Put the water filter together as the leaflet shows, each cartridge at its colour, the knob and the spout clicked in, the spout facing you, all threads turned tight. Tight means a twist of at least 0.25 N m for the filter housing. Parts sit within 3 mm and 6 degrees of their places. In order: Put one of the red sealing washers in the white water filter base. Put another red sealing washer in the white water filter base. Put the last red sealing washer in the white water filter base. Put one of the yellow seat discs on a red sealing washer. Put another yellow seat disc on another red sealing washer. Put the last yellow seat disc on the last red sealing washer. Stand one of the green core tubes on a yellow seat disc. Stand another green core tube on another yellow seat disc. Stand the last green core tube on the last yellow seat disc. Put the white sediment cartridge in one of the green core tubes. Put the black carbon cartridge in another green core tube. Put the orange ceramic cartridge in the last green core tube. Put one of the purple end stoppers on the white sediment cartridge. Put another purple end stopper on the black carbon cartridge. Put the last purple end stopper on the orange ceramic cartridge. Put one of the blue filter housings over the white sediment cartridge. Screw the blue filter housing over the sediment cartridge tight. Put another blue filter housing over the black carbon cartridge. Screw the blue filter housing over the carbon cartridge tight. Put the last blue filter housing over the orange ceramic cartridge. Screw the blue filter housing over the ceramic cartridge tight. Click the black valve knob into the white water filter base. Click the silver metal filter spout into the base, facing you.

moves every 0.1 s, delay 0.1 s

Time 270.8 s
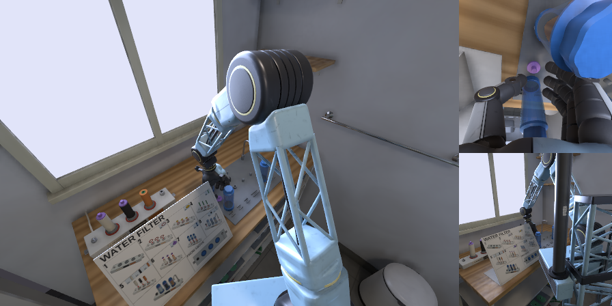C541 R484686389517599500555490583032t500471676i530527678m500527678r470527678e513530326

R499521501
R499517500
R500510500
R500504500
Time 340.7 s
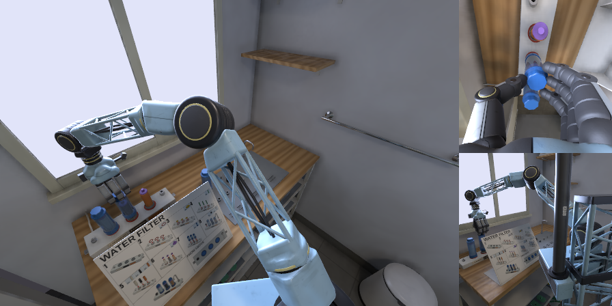C541 R379652364507600495575492435034t500473675i530521677m500530679r470521676e483557340

R501509499t500508499m500485496
R501509499
R501507500500502500500
R501504501500511500500
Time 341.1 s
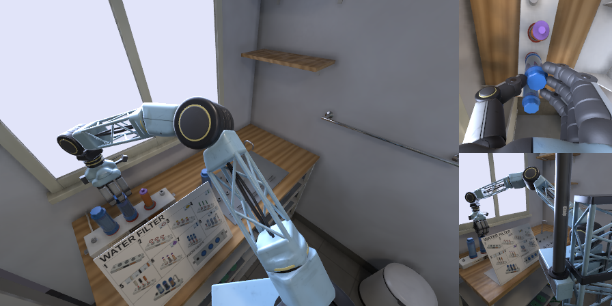C541 R379656364506600495575492435034t500472676i530521677m500530679r470521676e483558341

R501501500500523500500
R502500501500536500500i500499500m500484496r500499500
R502500500500545500500
R502500500500549500500
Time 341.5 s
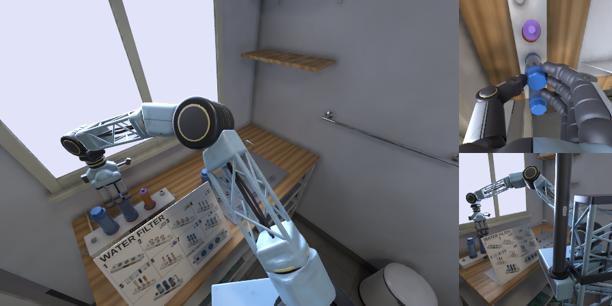C541 R380657364504600493553492416034t500473676i530521677m500530679r470521676e483556339

R502500500500550500500m500484495
R502500500500550500500
R502500499499549500500
R502500499499549500500
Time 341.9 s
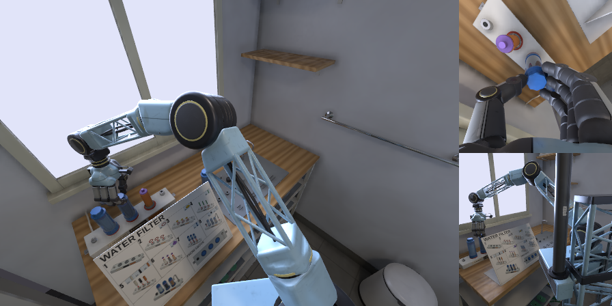C541 R380657364499600492487492401034t500473676i530520676m500530679r470520676e484550334

R502500499500549500500
R502500498500548500500
R501499498500547500500
R501500498500547500500
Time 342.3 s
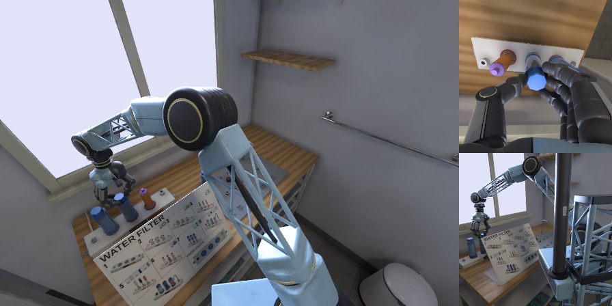C541 R381657363493600495422492439034t500472676i530520676m500530679r470520676e483544324

R500500498500548500500
R500500498500547500500
R500499498500546500500
R500499498500546500500
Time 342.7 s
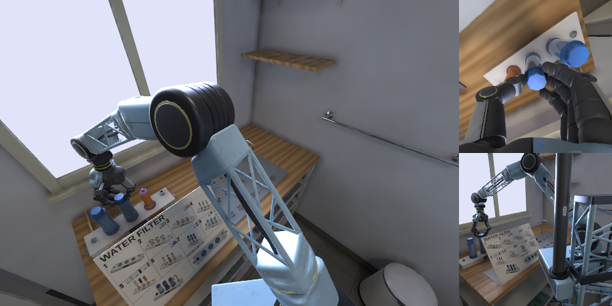C541 R381657363492600499401492492034t500472676i530520676m500530679r470520676e481541318

R500500498500546501500
R499500498500546501500
R499499498501545500500
R499499498501545500500
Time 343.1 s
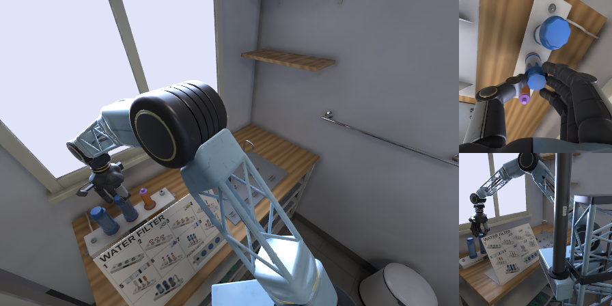C541 R381657362492600504416492554034t500472676i530520676m500530679r470520676e477539309

R498499499501546500500
R498499499500546500500
R498499499500545500500
R498499499501546500500
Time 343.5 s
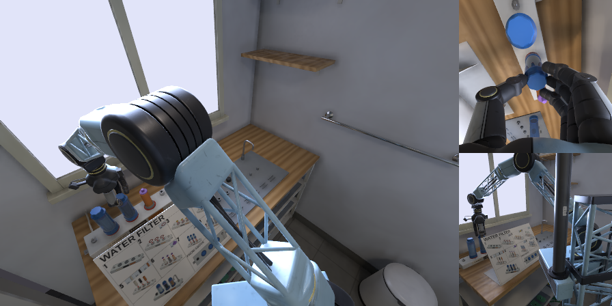C541 R380657362497600508466492594034t500472676i530520676m500530679r470520676e471540302

R498499500501547500500
R498499500501547500500
R499499500501548500500
R499499501501549500500t500510497i500499500m500483495r500499500e482511485
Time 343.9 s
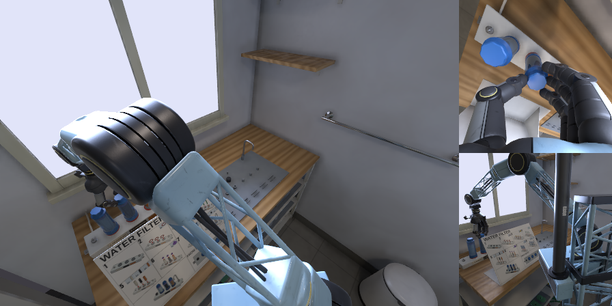C541 R380657362502600508530492595034t500473676i530520676m500530679r470520676e465542296

R499499501500549500500
R499499501500549500500
R499499502500549500500
R500499501501550500500
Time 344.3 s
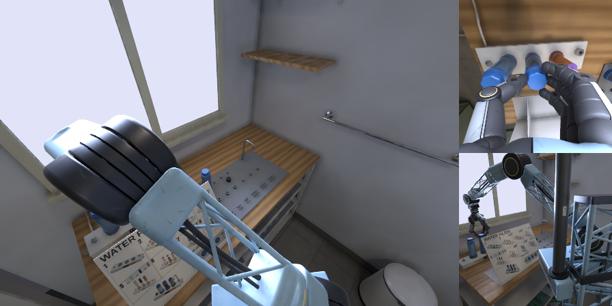C541 R379657363506600505584492554034t500473676i530519676m500530679r470520676e459547291

R500499501501550499500
R500499501500544499500
R501499501500536500500
R501499500500523500500
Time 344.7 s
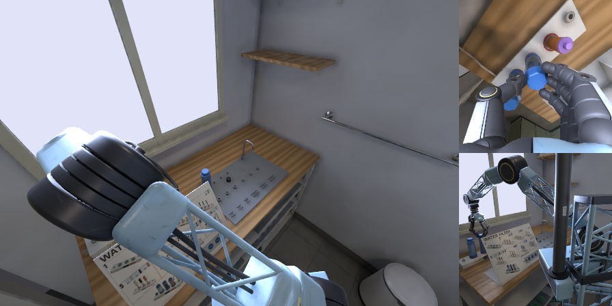C541 R379657364509600499598491483034t500473676i530519676m500531679r470519676e453552289

hold
R500499500
hold
Rt500508498m500484496
Rt500504499m500493498
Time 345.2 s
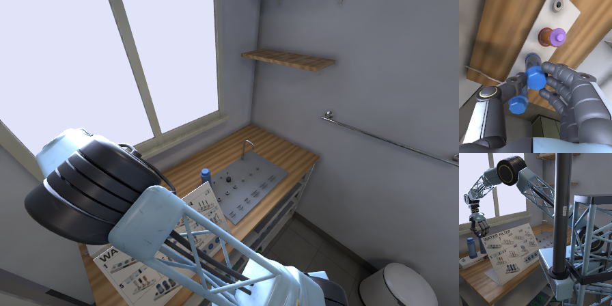C541 R379657364508600498595492469034t500473676i530519676m500530679r470519676e453552289

R501499499500499500500t500499500m500501500
R501499499500498500500i500501500r500501500
R502499499500498500500t500499500
R502500500500498500500t500499500i500502500m500501500r500502500
Rt500498500i500503500m500502500r500503500
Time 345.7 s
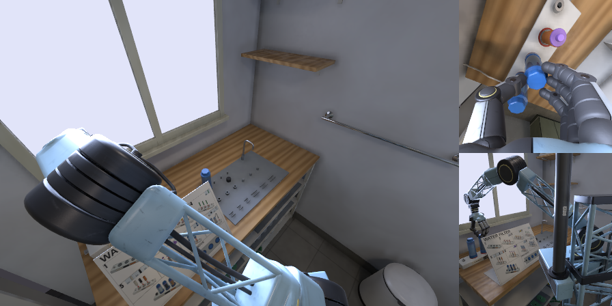C541 R380657363508600498596492472038t500471676i530520676m500532679r470520676e453552288

R501499500500498500500t500495499i500508500m500505499r500508500
R501499499500498500500t500491499i500512501m500507499r500512501
R501499499500490500500t500491499i500511501m500505499r500511501
R501500499500480500500t500495500i500508501m500501500r500508501
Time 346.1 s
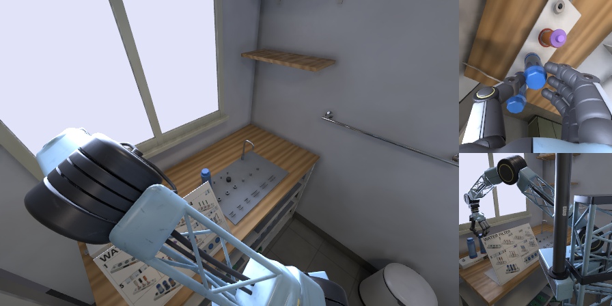C541 R380657363508600499596492475049t500465676i530529677m500537678r470529677e454551289

R501500500500467500500t500499500m500498500r500504501
R501500500500457500500m500497500
R500499500500452500500
R500499499500451500500
